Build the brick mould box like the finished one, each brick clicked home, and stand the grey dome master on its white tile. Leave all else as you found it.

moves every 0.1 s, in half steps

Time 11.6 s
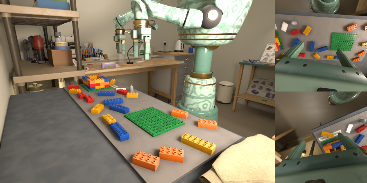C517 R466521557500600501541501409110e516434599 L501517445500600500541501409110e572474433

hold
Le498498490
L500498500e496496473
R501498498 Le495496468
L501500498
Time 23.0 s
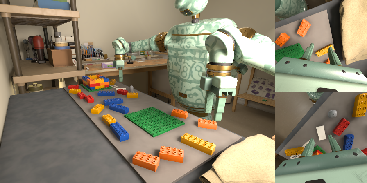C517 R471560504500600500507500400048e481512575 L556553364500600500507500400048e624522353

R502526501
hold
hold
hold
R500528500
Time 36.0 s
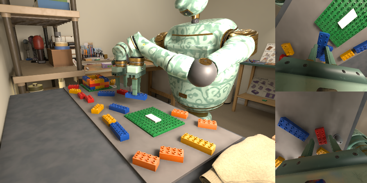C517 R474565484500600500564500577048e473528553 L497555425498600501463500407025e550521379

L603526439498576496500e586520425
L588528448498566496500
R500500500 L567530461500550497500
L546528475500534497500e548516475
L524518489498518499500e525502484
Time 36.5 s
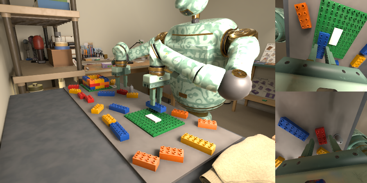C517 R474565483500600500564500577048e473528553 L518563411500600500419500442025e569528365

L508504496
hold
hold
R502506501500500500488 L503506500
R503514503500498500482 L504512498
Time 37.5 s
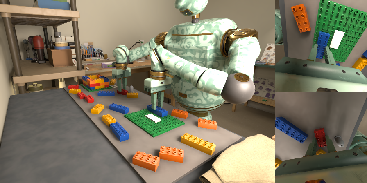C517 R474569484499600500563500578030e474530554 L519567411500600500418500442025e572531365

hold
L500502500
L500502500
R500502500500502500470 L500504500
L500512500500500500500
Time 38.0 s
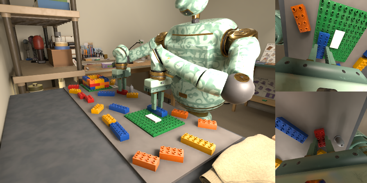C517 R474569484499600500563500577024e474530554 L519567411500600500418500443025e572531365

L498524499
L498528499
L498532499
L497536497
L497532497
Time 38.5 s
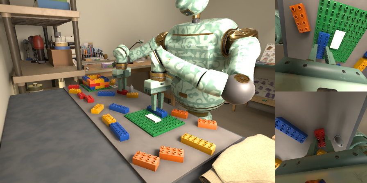C517 R475569484499600500563501577024e474530554 L519568411500600500418500443025e572532365

hold
R497502497 L497502497
hold
hold
hold
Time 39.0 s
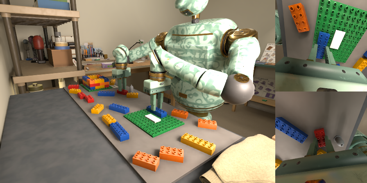C517 R474569484500600500564500577024e474530554 L518568411500600500418500443025e572531365

hold
R497496500 L500502500500500500510
R497470500 L500502500500500500505
R500440497
R511434486 L502496501
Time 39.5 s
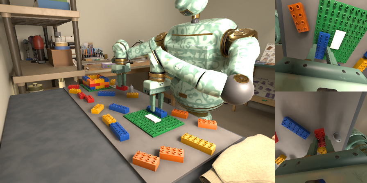C517 R474560483499600500564501577024e472525553 L518568411500600500418500443031e572532365

R521444471500502500500 L502492501500500500497
R532456451500506500500 L500482500
R544464433501506498500 L503474497500500500504
R555472416501506498500e481480395 L511470486500494500500
R561480405500508500500e490484384 L523472472500486500507
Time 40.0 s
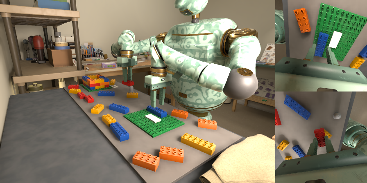C517 R485550465500600501568500574024e465516534 L520562408500600500420500440042e572527363

R563486402499510502500e499484383 L537474450500476500500
R563490402497508500500e509488384 L551474433500468500506
R563496402498508499500e519492387 L563474418500462500500
R563500402498508499500e531496391 L569476407500458500500
R563504402497508500500e540500396 L572476404500454500500
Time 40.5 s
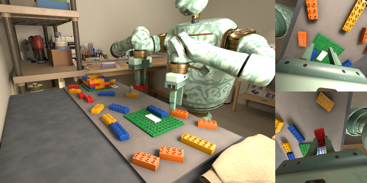C517 R502549437500600501573500568024e468512501 L535555387499600501445500416048e594519352

R563508402497510500500e549504398 L575478404498454499500
R562512401498510499500e556510404 L574480405500456497500
R562516401498508499500e565512409 L571480405501456498500
R563518402497508500500e573514415 L564480413500460500500
R562520404497508500500e581516421 L557482425498464499500
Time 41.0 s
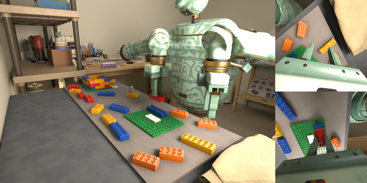C517 R519553410500600501579500561024e485513474 L554550361500600501484501401048e623509350

R556524411496508499500e582516433 L541484446498474499500
R548526424496506499500e578516447 L526486464498484499500
R535530444497504500500e564518462 L514492483498492499500
R522530463497504500500
R509518482
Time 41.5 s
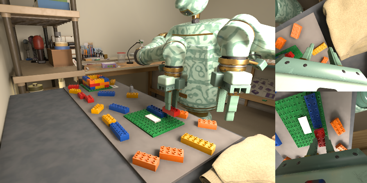C517 R529559394500600501582500557024e504516460 L559548354500600500495500400048e630506352

R501506496 L500498503500500500500
hold
hold
R498512499500498500500 L500500500
R497524500
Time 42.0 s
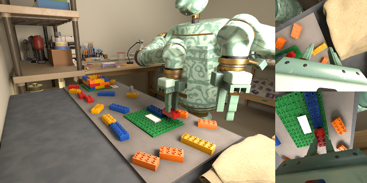C517 R529562393500600500582500558024e505518460 L559548354500600500495500400048e630506352

R497526503500498500500
R497520503
R499514502
R499508502
R499504502
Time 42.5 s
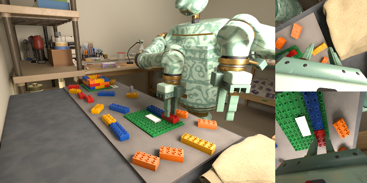C517 R529566394500600500581500558024e505521461 L559548354500600500495500400048e630506352

hold
hold
R500508500
R499516502500500500500
R497520500
R497524500
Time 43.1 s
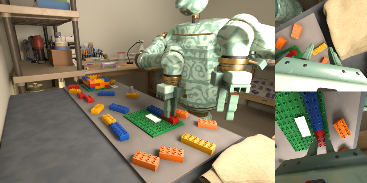C517 R529567394500600500581500558024e505521461 L559548354500600500495500400048e630506352

R497522500
R497522500
R497512500
R499504502
R499500502
R500500500500500500510
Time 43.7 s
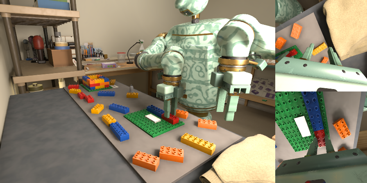C517 R529567394500600500581500558024e505522461 L559548354500600500495500400048e630506352

R500500500500500500505
hold
hold
hold
hold
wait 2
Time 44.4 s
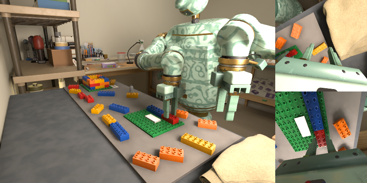C517 R528567393500600500581500558029e505521461 L559548354500600500495500400048e630506352

R502486501 L492502514
R497472503500500500506 L482506532
R484470510 L469506552
R469474519500502500506 L455508572
R445480533 L446508587
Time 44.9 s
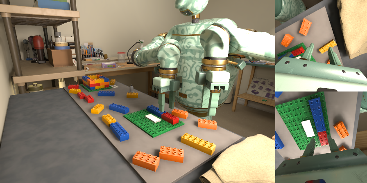C517 R524561396500600499582501558041e501518463 L551550368500600500495500400048e622509350

R425484545500502500506 L441508596
R408486554e432504556 L440508601
R398490560501502498500e433506564 L440510601
R396494563e437506570 L440510601
R394496561500504500500e444504570 L438510599
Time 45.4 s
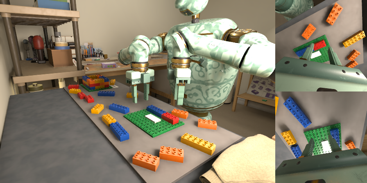C517 R497558412500600499583500556047e483519479 L534553395501600500495500400048e593512351

R393500563e451506571 L439512602
R396502563502502501500e459506567 L440512601
R396504563502502501500e466508565 L440512601e396512553
R394504561500504500500e473508563 L438512599e402514562
R394506561e479508558 L439512602e408512570
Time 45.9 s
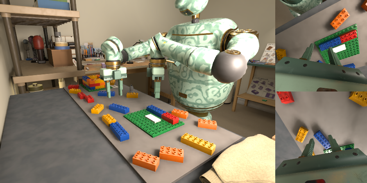C517 R467559430501600499585500553047e472521499 L518556423501600499495499400048e563514364

R394508561502502501500e484508552 L439514602e416512576
R394510561502504501500e488510544 L438514599e424512582
R397512561 L438516599e432514589
R407514556499502502500 L438516599e439516595
R420516549499502502500 L441516599e448516597
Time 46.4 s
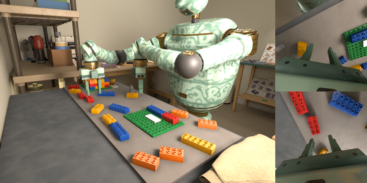C517 R440562447501600499586500551047e469524510 L501561451501600499495499400048e542517389

R441518535 L446518590e459516593
R460518522500502503500 L453520575e471516584
R481510511 L465520556e484516564
L477518538e493516543
L489512517
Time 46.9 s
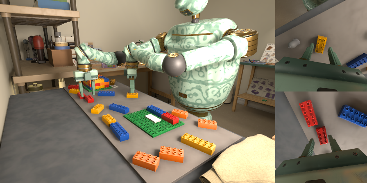C517 R432565451500600500586500551047e469525512 L491566468501600499495499400048e534520410

R501500498
R501500498
hold
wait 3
R503496500
hold
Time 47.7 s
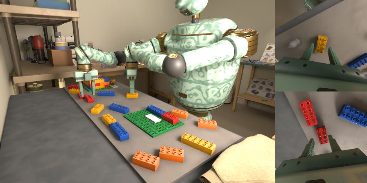C517 R432566451500600500586500551047e469525512 L491566468500600500495500400048e534521410

hold
hold
L502506501500500500488
L503512503500502500482
L503514503
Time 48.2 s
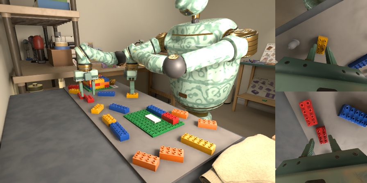C517 R433565451500600500586500551047e469525512 L491568468500600500494500400030e535522411

L502514501
L500510500
L501504498500500500470
R500500500
hold
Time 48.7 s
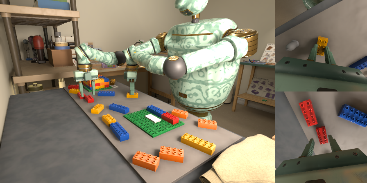C517 R433565451500600500586500551047e469525512 L491569468500600500494500400025e535523411

hold
L501500498
L501490498
L503476497
L506466487500496500500
L514466470500492500500
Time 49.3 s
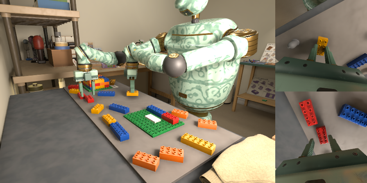C517 R432565451500600500586500551047e469525512 L492565467500600500495500400025e535520409

L521468448500488500500
L528470427500484500500e523480426
L536474411500480500500e533482414
L540476399498476499500e544480407
L541478394500474497500e551480408
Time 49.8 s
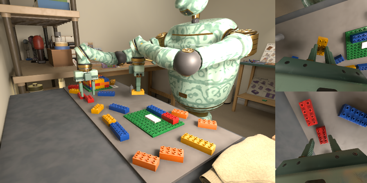C517 R432565451500600500586500551047e469525512 L500557445499600500512500401025e542514387

L541480394500476497500e560480412
L541486394498476499500e568484419
L541490394500476500500e573488425
L541494394500476500500e576492430
L541496394498474499500e580496439
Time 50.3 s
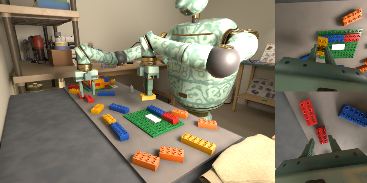C517 R433565451500600500586500551047e469525512 L509554419499600500532501405025e561511365

L541500394498474499500
L540506396500476497500
L538512405500478497500
L532518418500480500500
L523524439499486502500e551522487
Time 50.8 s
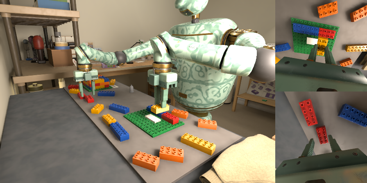C517 R432565451500600500586500551047e469525512 L520557389500600501554501416025e583511353

L517526460497492500500
L508516481498496499500
L504506495
L502500501
hold
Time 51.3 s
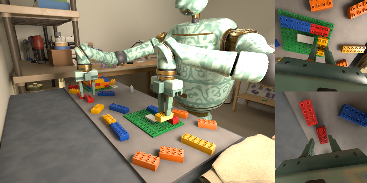C517 R432565451500600500586500551047e469525512 L522560384500600500558500418025e587514353

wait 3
L502498501
hold
hold
R505500507500500500489 L498504499
R508502509 L497510497500502500500
R505506507 L498514499
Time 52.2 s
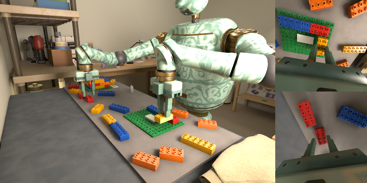C517 R433566452500600500586500551036e469525513 L522562384501600500557500418025e587515353

R502508501500500500493 L502518501
R502512501 L503520503
R502512501 L503518503
R502508501 L502512501
L502508501
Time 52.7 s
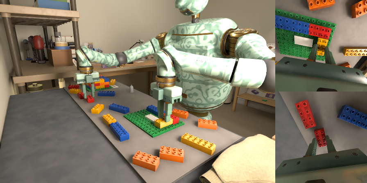C517 R433568452500600500586500551029e469527514 L522567384500600500557500418025e588518353

R501502498
hold
hold
R500502500500498500470 L500508500
L500516500500500500500
L498520499
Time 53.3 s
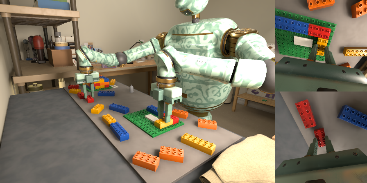C517 R433568452499600500586501551024e469527513 L522567384500600500557500418025e588519354

L498524499
L498526499
L498522499
L500512500
L500504500
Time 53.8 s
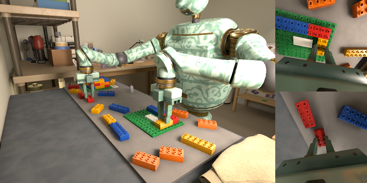C517 R434568452500600500586500551024e469527513 L522568384500600500557500418025e588519354

L502500501
L500500500500500500510
L500500500500500500505
hold
hold
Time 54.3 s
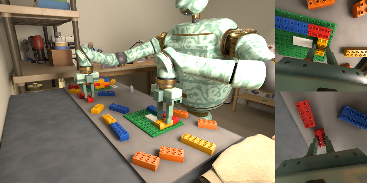C517 R433568452500600500586500551024e469527513 L522568384500600500557500418035e588519354

hold
hold
hold
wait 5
R502488501 L500488500
R504474498 L501476498500502500506
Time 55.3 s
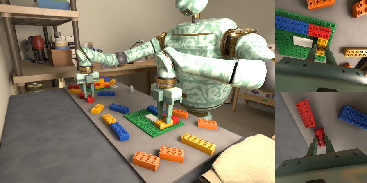C517 R433568452500600500586500551024e469527514 L522567384500600500557500418030e588518353

R513464490 L510470500500512500500
R528462478 L522470502500522500507
R547464461 L535470505500536500500e525494492
R565468447501498498500 L547472505500552500506
R580474436501496498500 L557472505500564500500
